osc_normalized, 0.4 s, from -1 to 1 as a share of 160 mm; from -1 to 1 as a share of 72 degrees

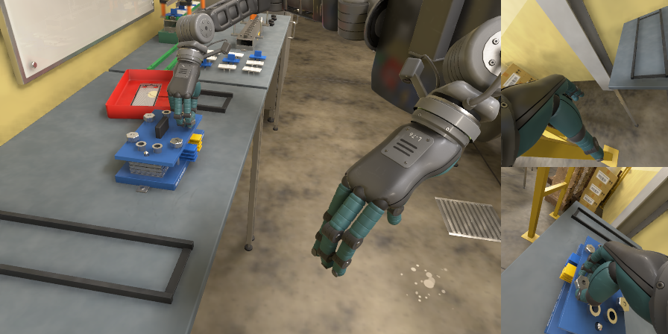R 447 -367 88, -1 1 -100, 72 69 0, 21, tips 15 28 124, 24 65 125, 6 64 125, -10 40 59. L 496 235 229, 0 0 -100, -100 0 0, 96, tips 15 12 123, 21 -106 124, 4 -106 125, -12 -107 122. Base. Camera 792 433 533, -46 -69 -56, -85 53 5

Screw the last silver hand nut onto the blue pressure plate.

[-0.003, 0.000, -0.007, -0.006, 0.007, -0.431, 0.87, 0.000, 0.000, 0.000, 0.000, 0.000, 0.000, 0.000, 0.000, 0.000, 0.000, 0.006, -0.011, 0.000, 0.000, 0.000, 0.000, 0.000, 0.000, -1.00, 0.000, 0.000, 0.000, 0.000, 0.000, 0.000, 0.000, 0.000, 0.000, 0.000, 0.000, 0.000, 0.000, 0.000, 0.000]
